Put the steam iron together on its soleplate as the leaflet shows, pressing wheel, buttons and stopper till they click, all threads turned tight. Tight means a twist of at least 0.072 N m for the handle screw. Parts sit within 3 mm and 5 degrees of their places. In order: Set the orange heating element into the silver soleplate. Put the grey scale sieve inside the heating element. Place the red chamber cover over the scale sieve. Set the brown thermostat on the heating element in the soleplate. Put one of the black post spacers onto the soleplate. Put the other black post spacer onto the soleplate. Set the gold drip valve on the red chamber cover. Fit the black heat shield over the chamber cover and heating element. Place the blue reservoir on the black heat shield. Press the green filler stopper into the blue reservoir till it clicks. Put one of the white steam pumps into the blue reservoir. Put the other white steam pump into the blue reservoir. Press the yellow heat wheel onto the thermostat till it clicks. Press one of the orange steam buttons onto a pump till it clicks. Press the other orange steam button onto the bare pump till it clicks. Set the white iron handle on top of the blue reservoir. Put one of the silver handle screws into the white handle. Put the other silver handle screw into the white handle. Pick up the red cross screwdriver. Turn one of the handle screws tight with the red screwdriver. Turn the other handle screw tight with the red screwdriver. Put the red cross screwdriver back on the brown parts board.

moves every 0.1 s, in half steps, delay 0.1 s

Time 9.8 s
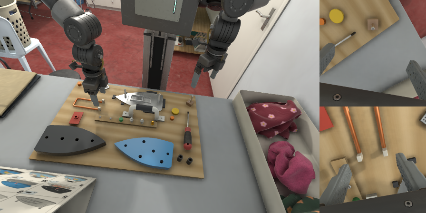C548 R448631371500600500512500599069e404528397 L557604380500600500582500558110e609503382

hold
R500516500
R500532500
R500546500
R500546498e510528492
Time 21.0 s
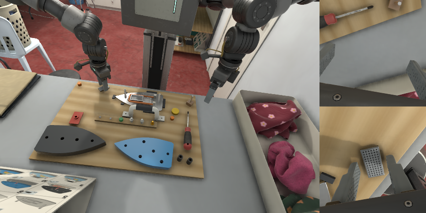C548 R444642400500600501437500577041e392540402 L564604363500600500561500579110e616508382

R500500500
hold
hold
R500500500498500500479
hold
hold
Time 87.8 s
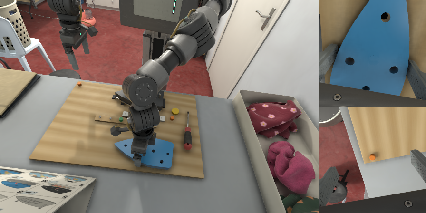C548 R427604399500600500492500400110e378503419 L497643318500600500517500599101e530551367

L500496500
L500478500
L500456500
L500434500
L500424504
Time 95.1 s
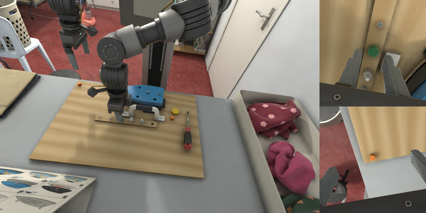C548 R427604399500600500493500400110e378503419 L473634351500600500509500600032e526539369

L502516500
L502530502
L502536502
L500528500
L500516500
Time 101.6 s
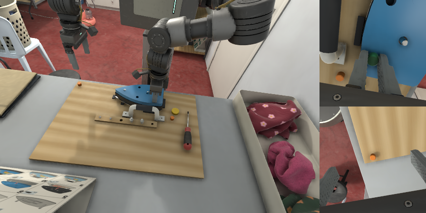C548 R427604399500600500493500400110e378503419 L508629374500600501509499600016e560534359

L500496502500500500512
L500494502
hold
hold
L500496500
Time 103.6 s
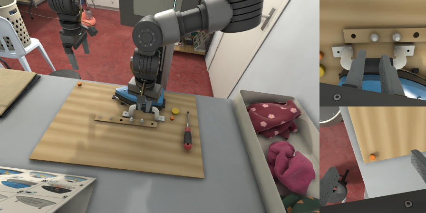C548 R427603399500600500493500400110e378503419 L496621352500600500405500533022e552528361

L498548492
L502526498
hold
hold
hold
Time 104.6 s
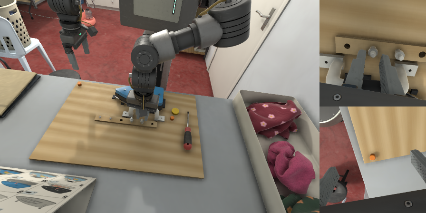C548 R427604399500600500492500400110e378503419 L495633350500600500402500519022e549537361

L500516500
hold
hold
L500500500500500500478
hold
hold
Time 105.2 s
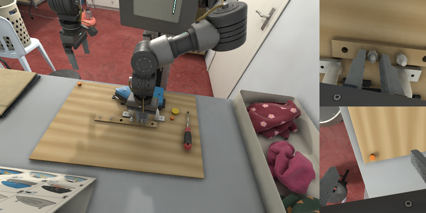C548 R427604399500600500492500400110e378503419 L495637350500600500402500519022e548540361

hold
L500496502
L500478502
L500456500
L500438500
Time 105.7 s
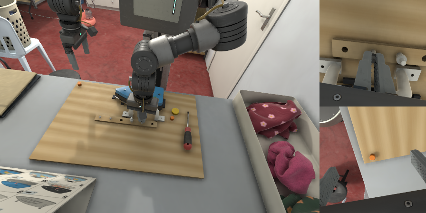C548 R427604399500600500492500400110e378503419 L495636350500600500402500519006e548539361

L500426502
L500420502
L500422506
L497436528
L492454554e496450510
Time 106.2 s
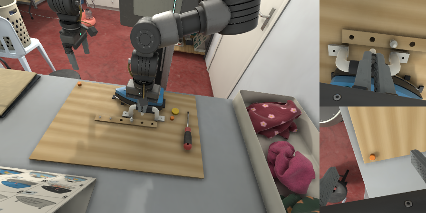C548 R427604399500600500492500400110e378503419 L495620350500600500402500519006e551528361

L489480586e486460511
L486500609e480478509
L483514625e470500507
L483516623e462510508
L485516615
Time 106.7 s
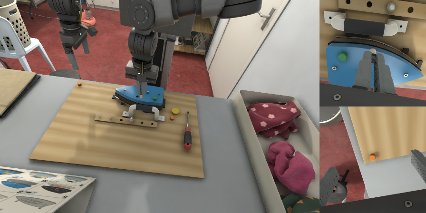C548 R427604399500600500492500400110e378503419 L492615370500600500402500519006e548521363

L486516603
L491522572
L494524544
L499520516
hold
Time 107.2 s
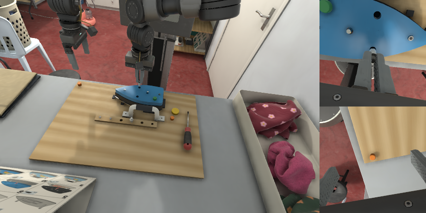C548 R427604399500600500492500400110e378503419 L489619390500600500402500519006e538525365

hold
hold
hold
L500502500
L500504500
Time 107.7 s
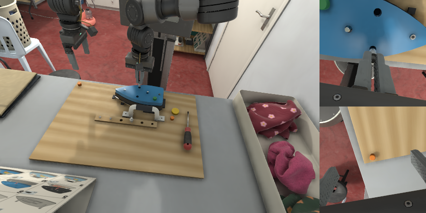C548 R427604399500600500493500400110e378503419 L489621392500600500402500519006e538526365

L500508500
L500508500
L500508500
L500506500
L500506500
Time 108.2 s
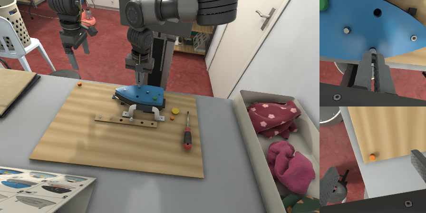C548 R427604399500600500492500400110e378503419 L489622391500600500402500519006e538528365

L500506500
hold
hold
hold
L502512502
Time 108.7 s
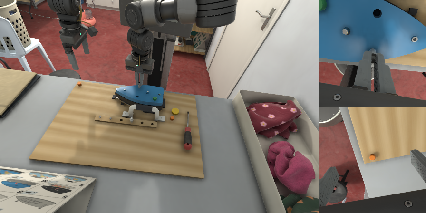C548 R427604399500600500492500400110e378503419 L489623391500600500402500519006e537528365

L502522502
L502526500
L500518498
L500510500
hold
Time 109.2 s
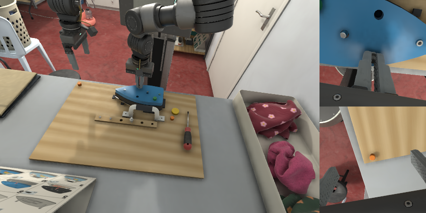C548 R427604399500600500492500400110e378503419 L489628391500600500402500519006e537532365

hold
hold
L500500500500500500511
hold
hold
hold
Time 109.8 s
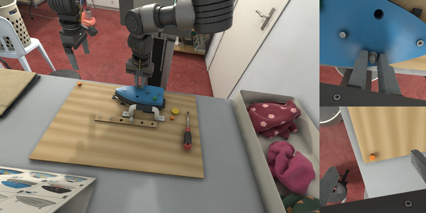C548 R427604399500600500492500400110e378503419 L489628392500600500402500519017e537532365

L500498500
L500482500
L500462496
L497452478
L494458456500500500503
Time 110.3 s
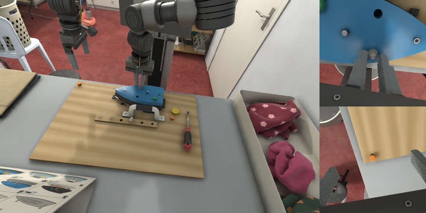C548 R427604399500600500492500400110e378503419 L489624391500600500402500519017e537530365

L491474426
L488488402500500500504
L485498386e512492498
L483500383
L483502383
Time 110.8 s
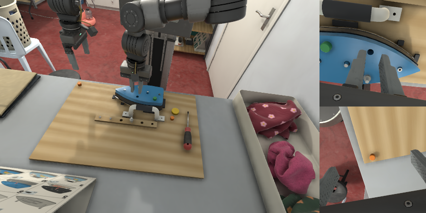C548 R427604399500600500492500400110e378503419 L487619371500600500402500519021e542525364

L486510392
L491534418
L494558448
L495562476
L498548492
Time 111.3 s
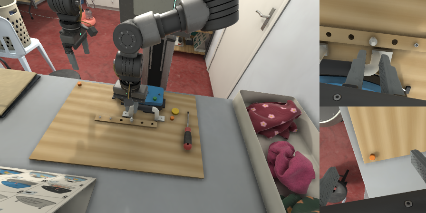C548 R427604399500600500492500400110e378503419 L484626351500600501402500519021e539530364

L498526500
hold
hold
hold
L502514500
L502530500
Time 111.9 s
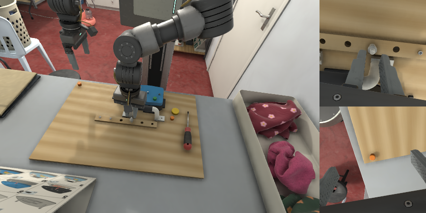C548 R427604399500600500492500400110e378503419 L484631351500600500402500519021e537534364

L502536500
L500530500
hold
L500506500
hold
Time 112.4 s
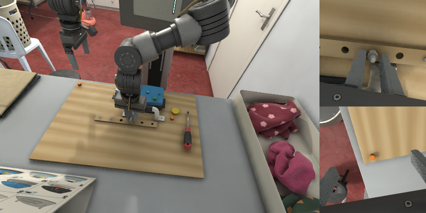C548 R427604399500600500492500400110e378503419 L484637350500600500402500519021e537539364

hold
L500500500500500500479
hold
hold
hold
hold
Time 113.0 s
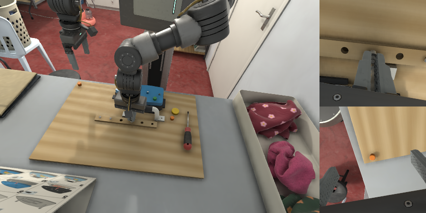C548 R427604399500600500492500400110e378503419 L484637350500600500402500519006e536539364

hold
L500488500
L500468500
L500446500
L500432500
L502426502e508442504
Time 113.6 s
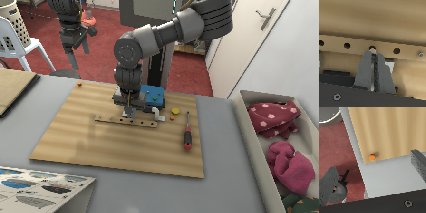C548 R427604399500600500492500400110e378503419 L484631350500600500402500519006e537535364

L500422502
L505428516
L508440540
L513460570
L516484597
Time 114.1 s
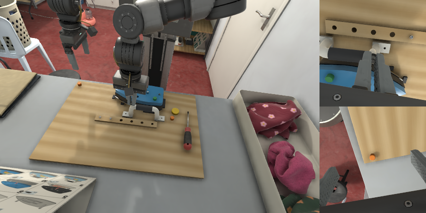C548 R427604399500600500492500400110e378503419 L485615355500600500402500519006e541523365

L516506603
L516522593
L511530568
L506536540
L503532516
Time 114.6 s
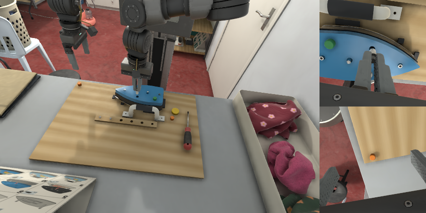C548 R427604399500600500492500400110e378503419 L488617375500600500402500519006e543523364

hold
L500506500
hold
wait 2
L500502498
L500506498
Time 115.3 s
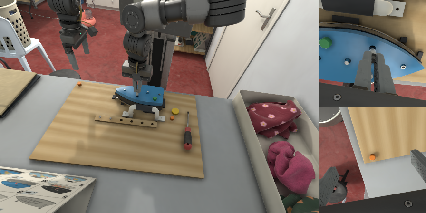C548 R427604399500600500492500400110e378503419 L488621376500600500402500519006e542527364

L500508500
L500508500
L500508500
L500508500e494500502
L500508500
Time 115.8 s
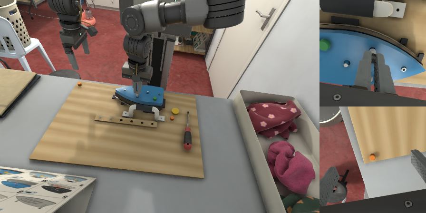C548 R427604399500600500492500400110e378503419 L488622376500600500402500519006e542528364

hold
L502504500
hold
hold
hold
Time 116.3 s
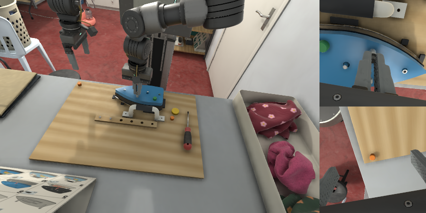C548 R427604399500600500492500400110e378503419 L488624376500600500402500519006e542528364

L500510502
L500520502
L500524500
L500518500
hold
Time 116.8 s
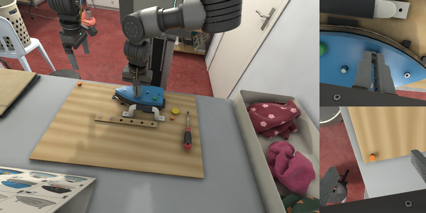C548 R427604399500600500492500400110e378503419 L488627376500600500402500519006e541530363

L500502500
L500500500
hold
hold
L500500500500500500511
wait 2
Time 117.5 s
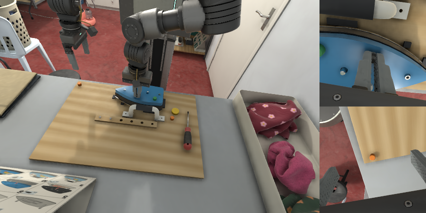C548 R427604399500600500492500400110e378503419 L488628376500600500402500519012e541531363

hold
L502488500
L504468500
L518458497500500500504
L540460494
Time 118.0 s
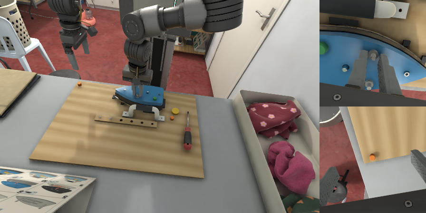C548 R427604399500600500492500400110e378503419 L488625376500600500402500519017e541530363

L572478489500500500513
L599496482
L617510479500500500514e611500481
L625514479e618500487
L625516479e618502495
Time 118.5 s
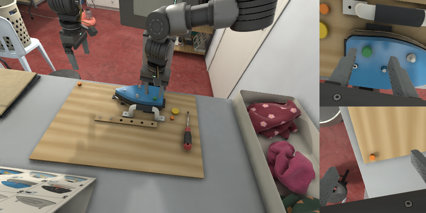C548 R427604399500600500492500400110e378503419 L508621373500600500402500519049e559526360

L621516481
L603530484
L576552489
L544568494
L518562495
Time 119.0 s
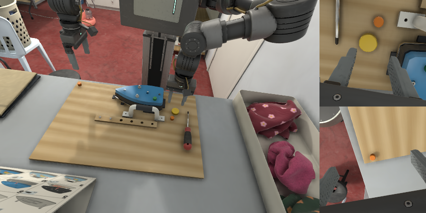C548 R428603399500600500492500400110e378503419 L532629369499600500402500519049e584530360

L504540498
hold
hold
hold
L500500500
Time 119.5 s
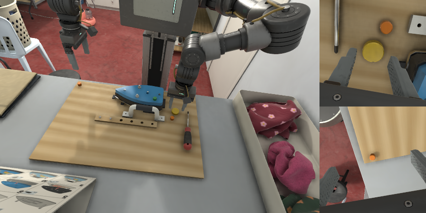C548 R427604399500600500492500400110e378503419 L534636369500600500402500519049e586537360

L498504500
L498516500
L500530500
L500534500
L500530500
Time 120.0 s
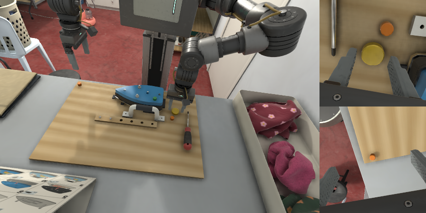C548 R427604399500600500493500400110e378503419 L533640369500600500402500519049e585539359

L500518502
hold
hold
hold
L500500500500500498475
hold
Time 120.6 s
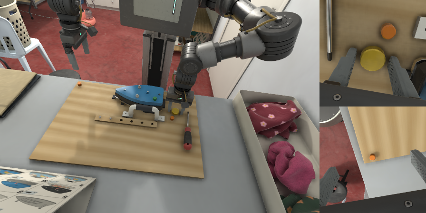C548 R427604399500600500492500400110e378503419 L533643369500600500402500519049e585542359

hold
hold
hold
hold
L500488500
L500470500e504468500
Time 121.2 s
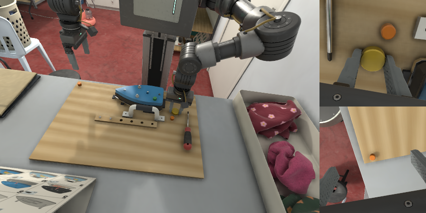C548 R427604399500600500492500400110e378503419 L533643369501600500402501519035e584542359

L500448500
L500432500
L494426504
L480428509
L459442518502500500500
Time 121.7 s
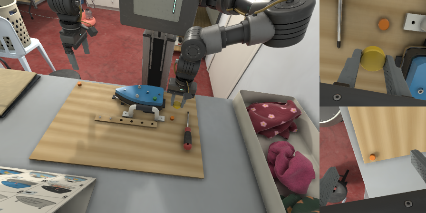C548 R427604399500600500492500400110e378503419 L533629369500600499402501519035e585532360

L429462529
L405478538e398484498
L392488544e384490501
L392490546e380492509
L398490544
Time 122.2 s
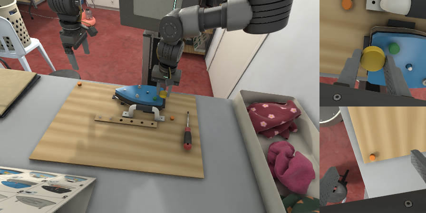C548 R427604399500600500492500400110e378503419 L514622377501600500402501519035e568526360

L419500535
L449512522
L476518511
R502500500
L500504500
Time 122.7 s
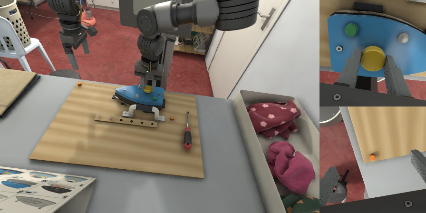C548 R427604399500600500493500400110e378503419 L499623383501600500402501519035e549527362

hold
hold
L500502500
L500504500
L502506502
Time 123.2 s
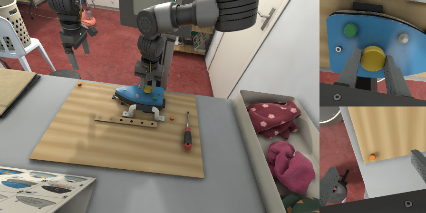C548 R427604399500600500493500400110e378503419 L499624383500600500402500519035e549528362

L502508502
L500508502
L500510500
L500510500
L500510500
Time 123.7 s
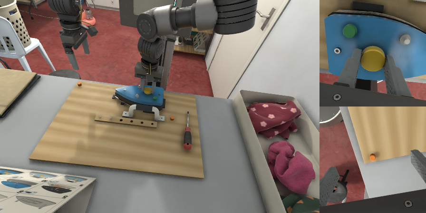C548 R427604399500600500492500400110e378503419 L500626383500600500402500519035e549529361

L500508500
L500506500
L500504500
hold
hold
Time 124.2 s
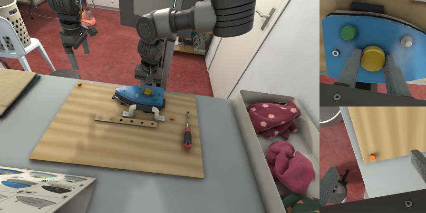C548 R427604399500600500492500400110e378503419 L499628383500600500402500519035e549531361

hold
L500506502
L500512502
L500516500
L502520500
hold
L502520500
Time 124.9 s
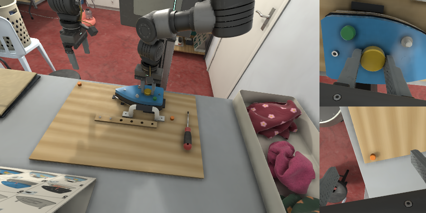C548 R427603399500600500492500400110e378503419 L499628383500600500402500519035e548531361

hold
hold
L500510500
L500502500500500500511
L500500500
hold
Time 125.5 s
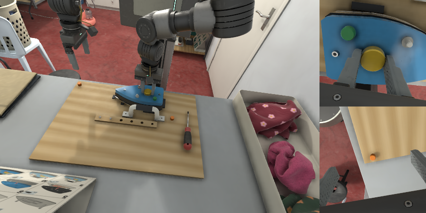C548 R427604399500600500493500400110e378504419 L500628383501600500402501519035e548532361

hold
L502496502
L502480500
L504462498
L515454485
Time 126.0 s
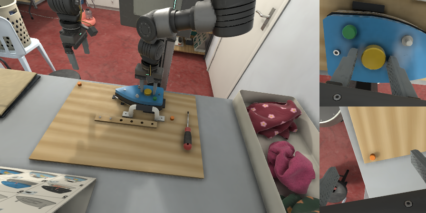C548 R427604399500600500492500400110e378503419 L500627383501600500402501519046e549531361

L533458473500500500492
L560476450e578474491
L577494435502500500486e594486490
L589504424e604496492
L591508424e606502496
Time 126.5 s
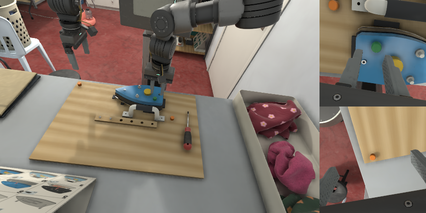C548 R427604399500600500492500400110e378503419 L509620375500600500402500519032e562524360

L587516428e592508500
L578530437
L552554456498500500500
L527572479
L508568494
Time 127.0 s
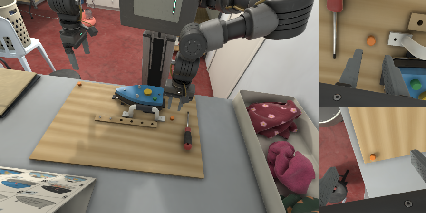C548 R428603399500600500492500400110e378503419 L529627359500600500402500519032e581528360

L500552498
L498526500
hold
hold
L500516500
